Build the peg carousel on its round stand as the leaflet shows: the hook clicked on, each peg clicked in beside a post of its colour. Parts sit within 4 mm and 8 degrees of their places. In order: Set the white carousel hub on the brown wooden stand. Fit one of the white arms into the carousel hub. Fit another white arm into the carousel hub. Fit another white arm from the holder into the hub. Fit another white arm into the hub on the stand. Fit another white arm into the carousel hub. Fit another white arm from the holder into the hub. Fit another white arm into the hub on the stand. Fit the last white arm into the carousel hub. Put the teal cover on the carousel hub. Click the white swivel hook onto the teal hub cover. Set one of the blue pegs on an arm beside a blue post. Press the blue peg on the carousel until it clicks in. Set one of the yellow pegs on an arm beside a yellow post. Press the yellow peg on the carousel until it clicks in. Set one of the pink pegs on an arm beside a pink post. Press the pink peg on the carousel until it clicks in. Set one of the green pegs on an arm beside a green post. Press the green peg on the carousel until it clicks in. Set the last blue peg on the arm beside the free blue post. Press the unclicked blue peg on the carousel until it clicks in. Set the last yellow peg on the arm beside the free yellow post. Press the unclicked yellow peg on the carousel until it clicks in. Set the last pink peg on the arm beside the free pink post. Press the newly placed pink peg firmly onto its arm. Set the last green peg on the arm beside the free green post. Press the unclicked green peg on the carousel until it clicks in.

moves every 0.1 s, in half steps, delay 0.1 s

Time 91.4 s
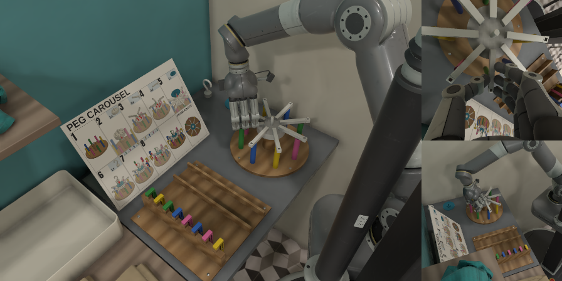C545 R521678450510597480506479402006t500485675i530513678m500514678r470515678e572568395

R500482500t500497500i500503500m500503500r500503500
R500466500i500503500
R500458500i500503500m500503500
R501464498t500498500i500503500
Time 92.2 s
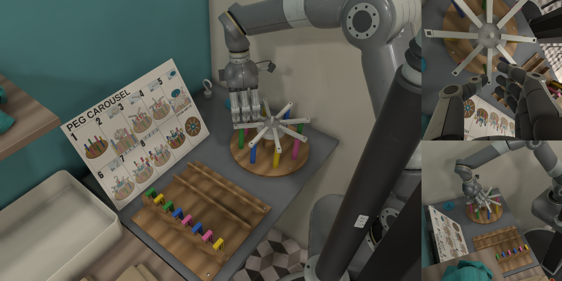C545 R521669450509597480506479402016t500480675i530519678m500519679r470519678e573566393

Rt500498501i500501500m500501500r500501500
Rt500489505i500515504m500510503r500515504
Rt500467508i500548506m500533506r500548506
Rt500444504i500579494m500554503r500579494
Rt500444497i500583477m500557496r500583477
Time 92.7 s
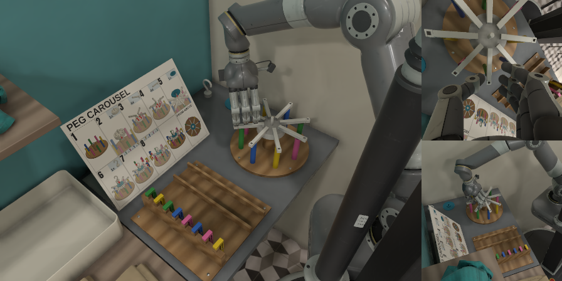C545 R521670450509597480506479402041t500468680i530538683m500532682r470537683e573566393

Rt500456492i500556475m500540493r500556475
Rt500476493r500527483
Ri500512491r500511491
Rr500506495
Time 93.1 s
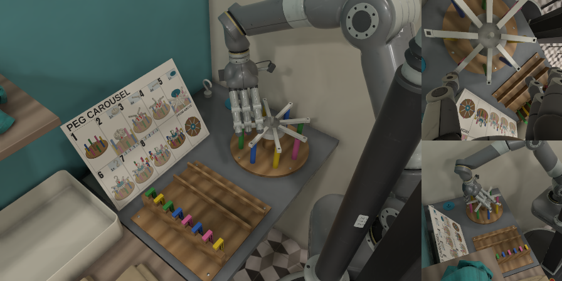C545 R521670450509597480506479402152t500412678i530619662m500588679r470619662e573566393

R502498501t500502499m500496500
R501498505501510498500t500511500m500488500
R501498510504520498500m500489500
R500500512504524498500t500510499m500490499
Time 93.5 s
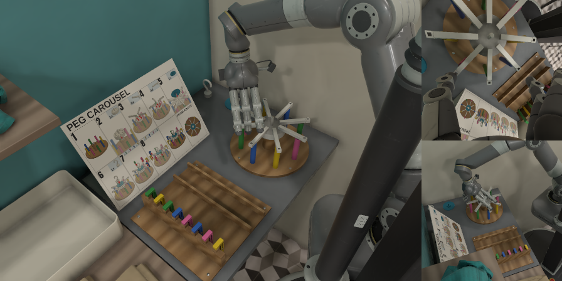C545 R521669450509597480503479402148t500413677i530624657m500584679r470625657e573566393

R499498513505528496500t500508499m500490499
R498496520507538495500t500507499m500489499
R499496522507546495500t500506500m500488500
R499496525509548496500t500507500m500487500
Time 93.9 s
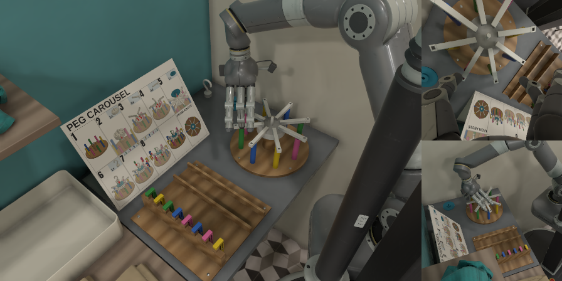C545 R521669454507598482479484404122t500425676i530624657m500570678r470625657e572567393

R501498526509550496500t500507500m500487501
R499496525507552495500t500508499m500487500
R498496527507552495500t500509500m500488499
R499496530509552496500t500509500m500488494
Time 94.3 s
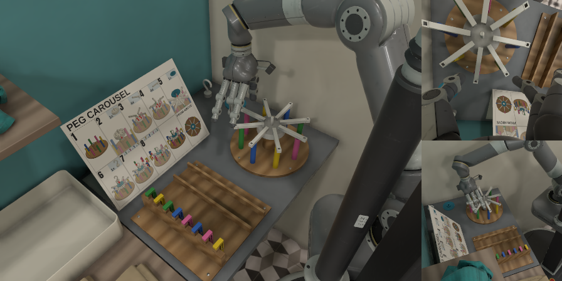C545 R521668459505599485443490418099t500432676i530624657m500554678r470625657e571567393

R500496528508552498500t500509500m500488488
R498494527508552498500t500510500m500487484e486502496
R499496530508552498500t500510500m500489488e484504495
R497496533507554500500t500510499m500490494
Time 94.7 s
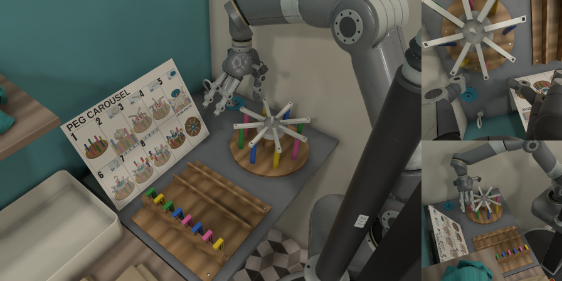C545 R520667466502599490415497447071t500442676i530624657m500537666r470625657e569568393

R499496537507554500500t500512492m500498498
R500496535507552500500t500512487m500496499
R496496535506552501500t500512484m500497500
R496494542506552501500t500511488
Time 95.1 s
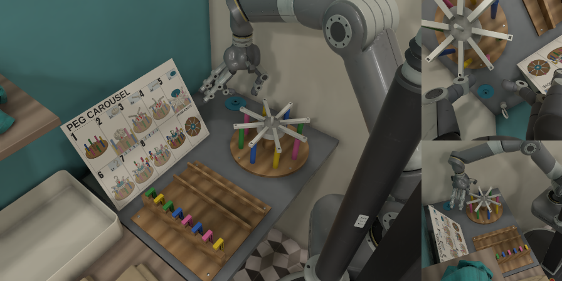C545 R520667473500600495401499486049t500457669i530624657m500529660r470625657e566570394

R499496550506552501500t500509494
R498498552505550503500t500507498
R498498552505546503500t500498504i500498502m500492497r500498502
R497498556503534502500t500494503i500500499m500501500r500500501
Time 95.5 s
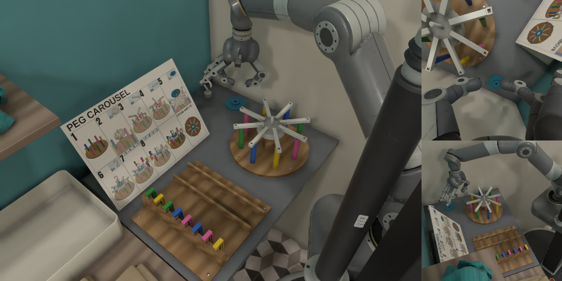C545 R519666484498600499404498526034t500469657i530624657m500526660r470625657e563574398

R496500558503522502500t500502500m500501500
R497504561503514502500m500504501
R498508559502510501500i500503497
R497518556502506501500i500503497r500501499
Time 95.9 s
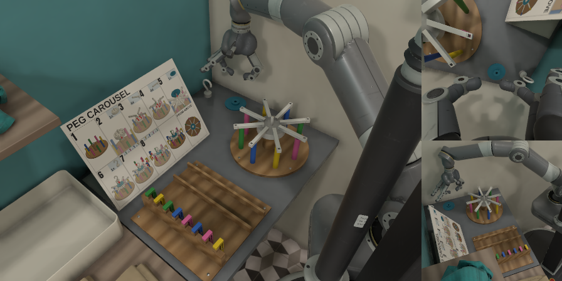C545 R518666497496600502411496545034t500469659i530620661m500526659r470624658e560583406

R498528552i500503497
R498534543
R497542533i500503497
R498550524i500506494
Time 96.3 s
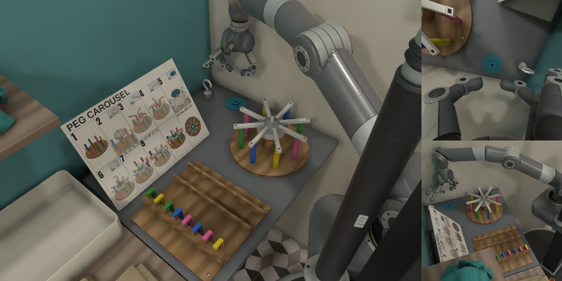C545 R518671508496600502412496548032t500471658i530618662m500526660r470623658e559597416

R498556515
R499558509
R500556504
R500556500
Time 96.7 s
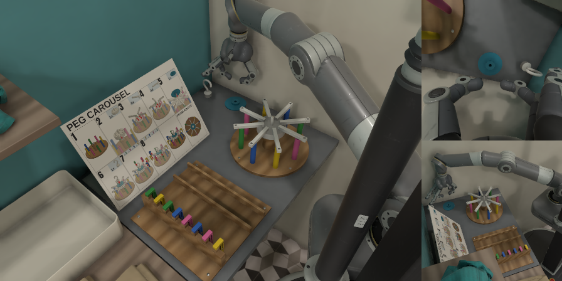C545 R517683512496600502412496547032t500471658i530619662m500527660r470623658e558605420

R500554500
R502542501
R502532501500500500500
R500528500
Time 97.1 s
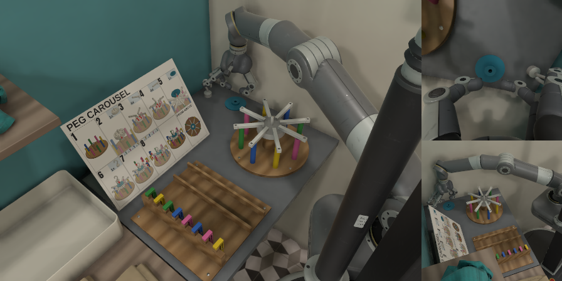C545 R517695512496600502412496547032t500471658i530619662m500527660r470623658e558608421

R500524500
R500514500
hold
hold
